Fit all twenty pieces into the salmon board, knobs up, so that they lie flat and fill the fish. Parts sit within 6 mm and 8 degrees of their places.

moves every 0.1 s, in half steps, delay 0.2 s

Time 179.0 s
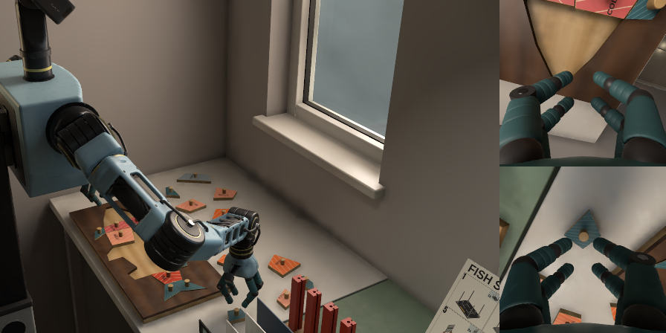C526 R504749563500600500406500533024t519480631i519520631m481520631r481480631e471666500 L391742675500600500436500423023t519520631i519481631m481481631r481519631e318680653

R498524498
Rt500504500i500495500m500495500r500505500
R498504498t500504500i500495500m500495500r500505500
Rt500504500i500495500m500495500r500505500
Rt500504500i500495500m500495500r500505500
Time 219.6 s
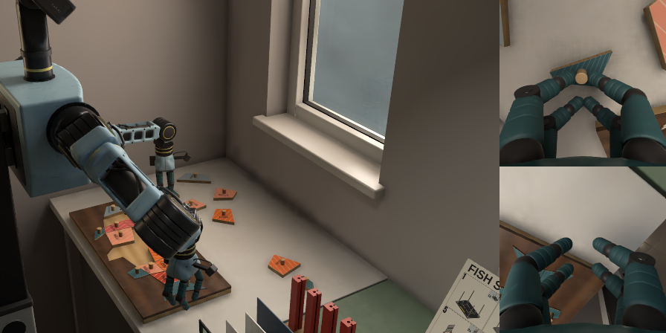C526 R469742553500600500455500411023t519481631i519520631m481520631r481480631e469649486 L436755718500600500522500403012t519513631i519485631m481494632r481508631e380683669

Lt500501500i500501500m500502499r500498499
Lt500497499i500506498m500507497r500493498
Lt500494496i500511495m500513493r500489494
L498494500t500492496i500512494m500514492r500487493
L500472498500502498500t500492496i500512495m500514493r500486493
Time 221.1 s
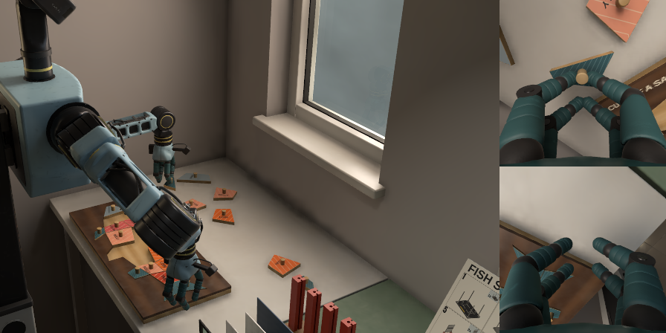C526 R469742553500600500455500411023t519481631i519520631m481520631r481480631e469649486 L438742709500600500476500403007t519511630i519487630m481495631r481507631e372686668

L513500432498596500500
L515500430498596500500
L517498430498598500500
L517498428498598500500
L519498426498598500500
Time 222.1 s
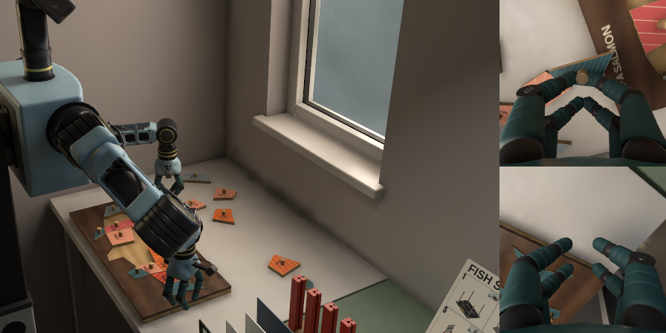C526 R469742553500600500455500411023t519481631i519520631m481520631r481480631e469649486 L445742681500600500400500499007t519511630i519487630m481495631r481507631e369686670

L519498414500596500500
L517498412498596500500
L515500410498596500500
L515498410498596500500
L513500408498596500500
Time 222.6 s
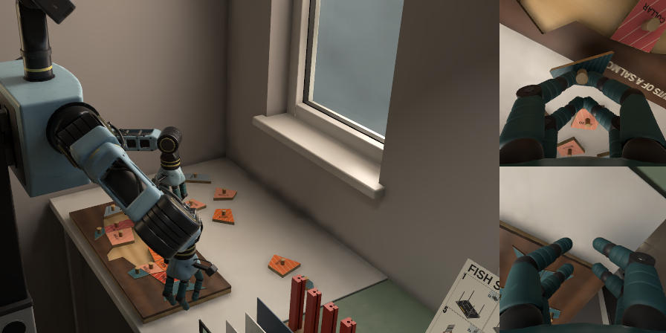C526 R469742553500600500455500411023t519481631i519520631m481520631r481480631e469649486 L449742665500600501420500561007t519511630i519487630m481495631r481507631e373685669

L511498416500588500500
L507500426500576500500
L503500442500560500500
L501506456498544500500
L500520472498530500500
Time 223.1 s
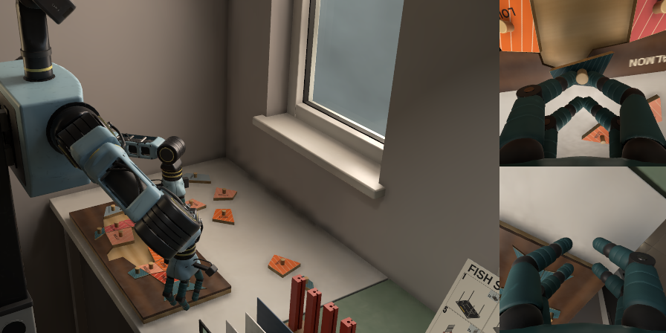C526 R469742553500600500455500411023t519481631i519520631m481520631r481480631e469649486 L452742648500600501469499595007t519511630i519487630m481495631r481507631e378684668

L500532484
L498530492
hold
hold
hold
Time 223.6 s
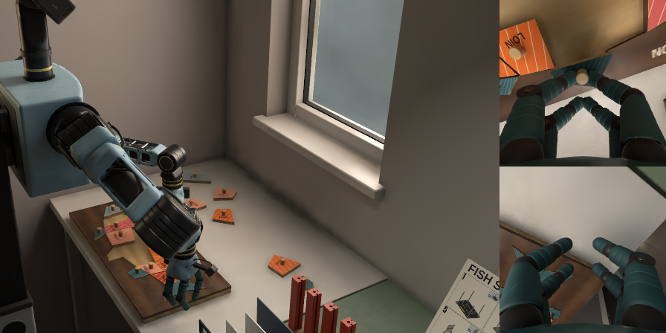C526 R469742553500600500455500411023t519481631i519520631m481520631r481480631e469649486 L452746643500600500485500599007t519511630i519487630m481495631r481507631e380685666

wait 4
L498498502
hold
hold
L498500504500498500500
L498500506500494500500
L498504506
L498510504
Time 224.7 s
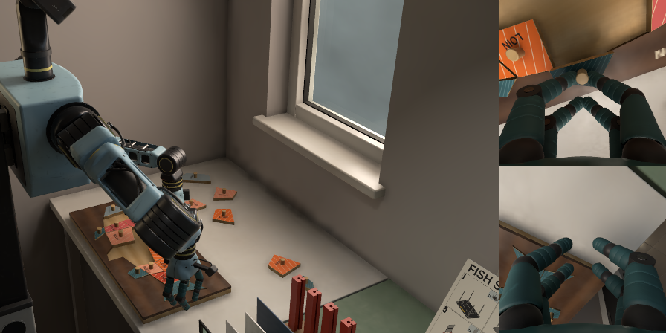C526 R469742553500600500455500411023t519481631i519520631m481520631r481480631e469649486 L452747643500600500485500599007t519511630i519487630m481495631r481507631e379685666

L498516502
L498522500
L500520500
L502516500
hold
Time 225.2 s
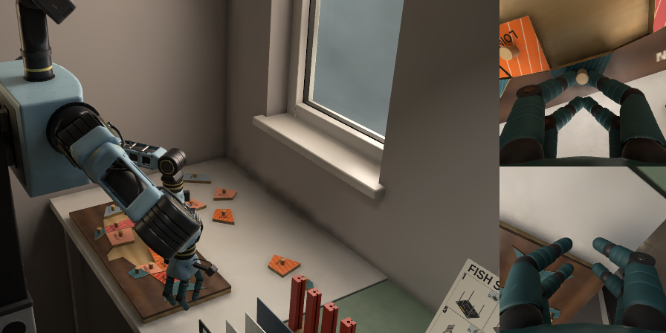C526 R469742553500600500455500411023t519481631i519520631m481520631r481480631e469649486 L452749644500600500483500598007t519511630i519487630m481495631r481507631e380685666

L502510502
hold
L502508500500500498500
hold
hold
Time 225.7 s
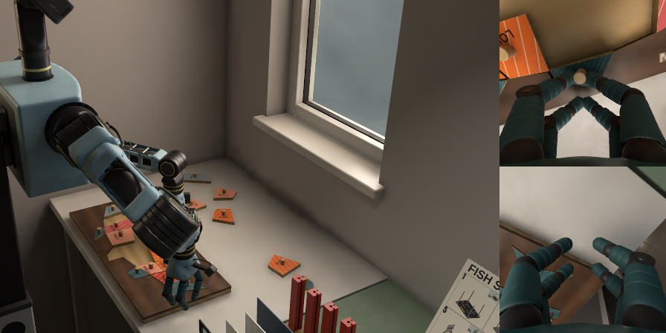C526 R469742552500600500455500411023t519481631i519520631m481520631r481480631e469649487 L453750644499600500483500598007t519509629i519486631m481495631r481507631e380685665

L500498500t499496499i500514494
L500490500
L498480500
L494474500
hold
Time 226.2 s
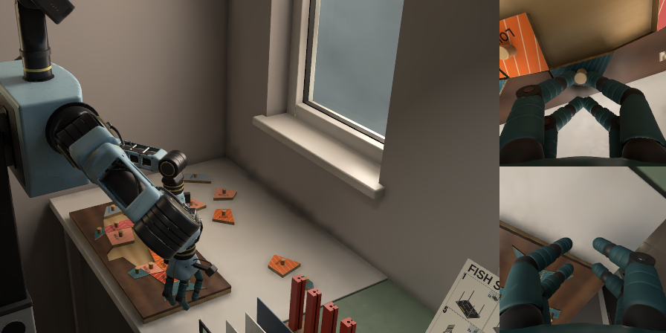C526 R469742553500600500455500411023t519481631i519520631m481520631r481480631e469649486 L453749644500600500483500598007t518510630i519487631m481495631r481507631e380685666

hold
L494494500
hold
hold
hold
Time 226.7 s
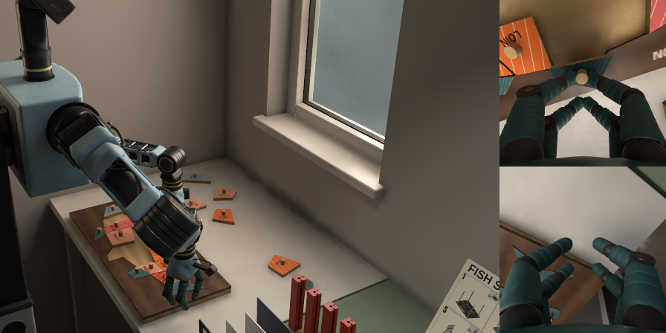C526 R469742553500600500455500411023t519481631i519520631m481520631r481480631e469649486 L452746644500600500483500598007t518510630i519487630m481495631r481507631e379685666

L502502500488492502500
L504504502478484506500
L504508504472484508500
L502510506472490508500
L500512506480496504500
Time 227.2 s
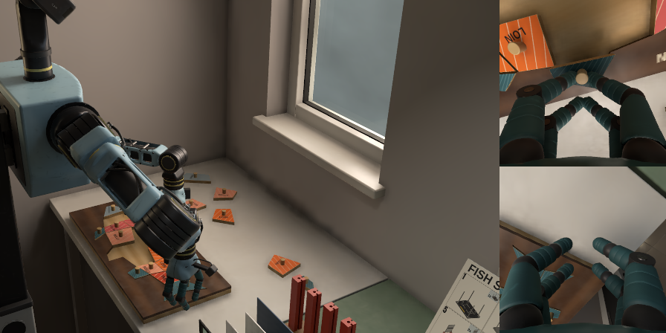C526 R469742553500600500455500411023t519481631i519520631m481520631r481480631e469649486 L453747644498600492477508597007t518511630i519487630m481495631r481507631e380685666

L498512504
L498510502
L496506502
L494502504
L492500506
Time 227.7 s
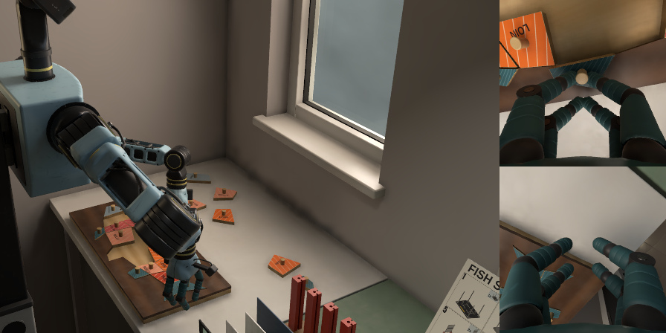C526 R469742553500600500455500411023t519481631i519520631m481520631r481480631e469649486 L453749644496598483475516596007t518511630i519487630m481495631r481507631e380685666

L494500506
L494500504504500498500
L496504498512500498500
L496506496520500496500
L496508492526500494500t501494497i499512495
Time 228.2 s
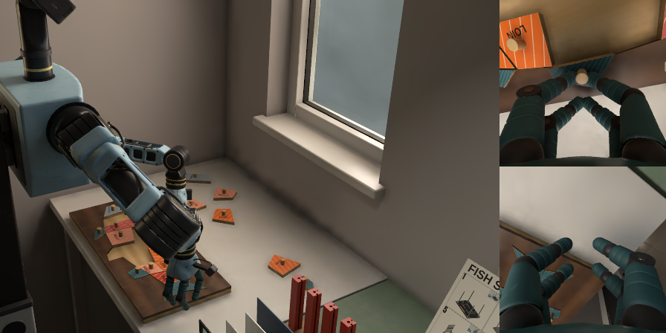C526 R469742553500600500455500411023t519481631i519520631m481520631r481480631e469649486 L453750645497599485475514596007t518510630i519487630m481495631r481507631e379685666

L496506494526500494500
L496506494520500494500
L496504498
hold
hold
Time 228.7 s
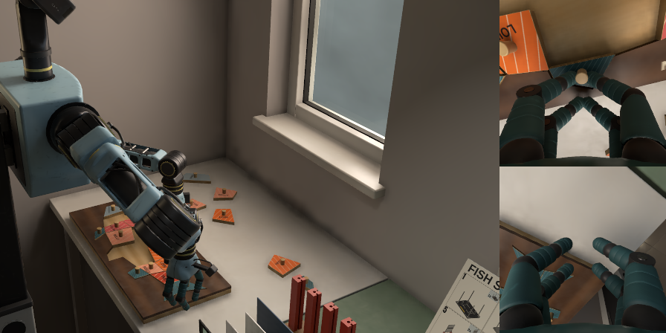C526 R469742553500600500455500411023t519481631i519520631m481520631r481480631e469649486 L452751644500600499475501597007t519510630i519487630m481495631r481507631e379686665

hold
L500500502
L502500502
L504500500
L504498500
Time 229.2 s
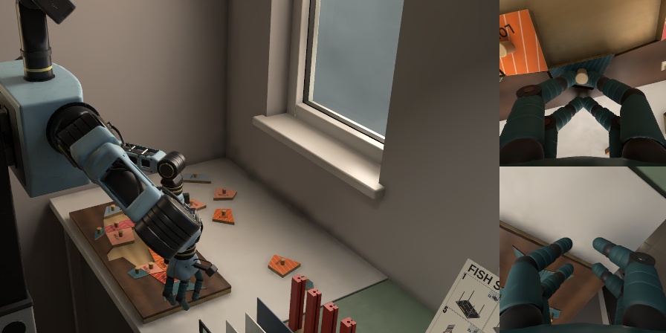C526 R469742553500600500455500411023t519481631i519520631m481520631r481480631e469649486 L452751644500600500475500597007t519510630i519487630m481495631r481507631e379686665

L504498498
L504500498
hold
hold
hold
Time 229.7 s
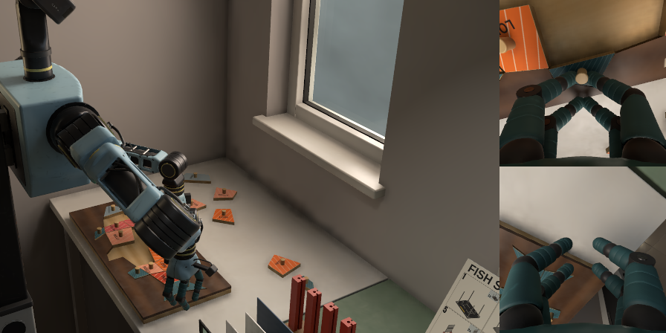C526 R469742553500600500455500411023t519481631i519520631m481520631r481480631e469649486 L454751644500600500475500597007t519511630i519487630m481495631r481507631e380686664

Lt500495499i499509497m500510496r500490496
Lt500498500i500503499m500504499r500497499
Lt500501500i500499500m500499500r500501500
Lt500503500i500497500m500497500r500503500
Lt500505500i500495500m500495500r500505500
Lt500509500i500491500m500487499r500511499
Lt500506501i500490501m500488500r500510500
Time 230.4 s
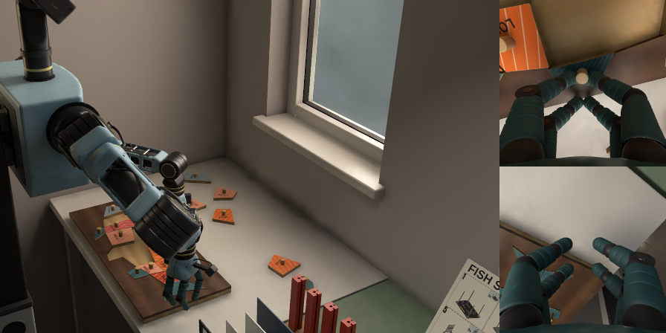C526 R469742553500600500455500411023t519481631i519520631m481520631r481480631e469649486 L454751644500600500475500597013t519514630i519485630m481493631r481510631e380686664

Lt500504501i500491501
L498494500i500493500
L498474500t499502500i500495500
L498452498i500501500
L496450488t499500500i500506500
